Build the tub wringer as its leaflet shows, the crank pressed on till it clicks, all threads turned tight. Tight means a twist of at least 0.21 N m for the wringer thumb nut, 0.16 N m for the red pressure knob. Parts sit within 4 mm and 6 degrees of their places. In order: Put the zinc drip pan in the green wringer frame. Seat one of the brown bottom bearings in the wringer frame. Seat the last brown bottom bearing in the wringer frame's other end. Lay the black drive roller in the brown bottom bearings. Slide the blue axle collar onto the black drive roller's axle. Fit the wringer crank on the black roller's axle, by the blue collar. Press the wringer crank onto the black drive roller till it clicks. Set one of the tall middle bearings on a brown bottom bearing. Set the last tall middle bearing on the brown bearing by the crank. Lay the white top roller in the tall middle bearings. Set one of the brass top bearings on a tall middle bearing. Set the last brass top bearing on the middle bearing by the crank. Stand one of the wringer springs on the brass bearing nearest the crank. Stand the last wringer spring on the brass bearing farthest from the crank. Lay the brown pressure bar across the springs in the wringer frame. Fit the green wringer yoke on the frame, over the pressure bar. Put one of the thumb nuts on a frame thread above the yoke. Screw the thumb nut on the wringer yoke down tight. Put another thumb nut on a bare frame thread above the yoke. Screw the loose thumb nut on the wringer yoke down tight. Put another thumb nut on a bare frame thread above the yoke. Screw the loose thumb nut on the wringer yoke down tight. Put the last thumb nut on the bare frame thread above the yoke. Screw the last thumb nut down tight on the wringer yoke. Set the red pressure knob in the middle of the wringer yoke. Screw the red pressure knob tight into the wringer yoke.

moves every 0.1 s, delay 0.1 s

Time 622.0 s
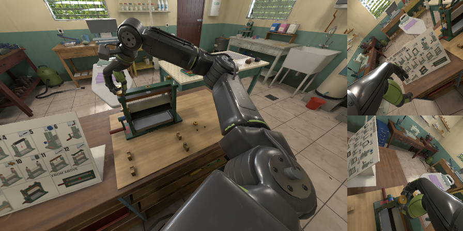C543 R442561353502600499410502543018t514531623i524566625m506563624r490541557l479540552e535536343 L379546235501600499544499410040t514480624i524426626m507425625r490460566l478460559e384542153 E459542

R498499498501558500500r500501499l500501499
R497500499501560500500
R497500499500560499500t505518494i498491497m500495498r500501499e452471481
R497501500500560499500e452458470
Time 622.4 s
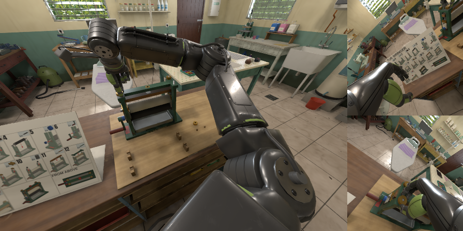C543 R441561353501600499472502596018t513530623i524565625m506562624r490542556l478542551e523528341 L379546235501600499544499410040t514480624i524426626m507425625r490460566l478460559e384542153 E459542

R497501500501561498500e449457461
R498500501501561499500t507520494i499492498e447469459
R498500503501560499500t506518494i499492498e447491465
R498500503501543500500t503508498i500496499m500497499e461503477
